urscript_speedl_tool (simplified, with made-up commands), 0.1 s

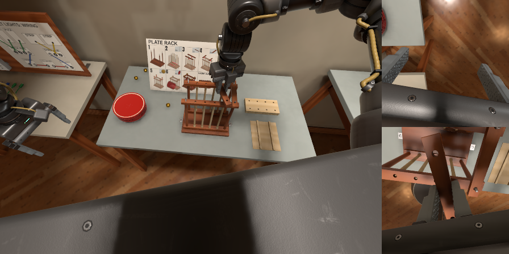R 123 465 426, 0 100 0, 96 0 27, 21. L -439 440 210, 0 100 0, -33 0 -94, 110. Base. Head -11 61. Camera 1573, 0 88 48, 100 0 0

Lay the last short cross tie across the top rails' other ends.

right: speedl(in_tool([0.129, -0.202, 0.000, 0.01, -0.03, 0.58]), a=5)
right: rq_move(255)
left: speedl(in_tool([0.000, 0.000, 0.000, 0.00, 0.00, 0.00]), a=5)
left: rq_move(0)
set_base([0.000, 0.000, 0.00])
set_head([0.00, 0.00])
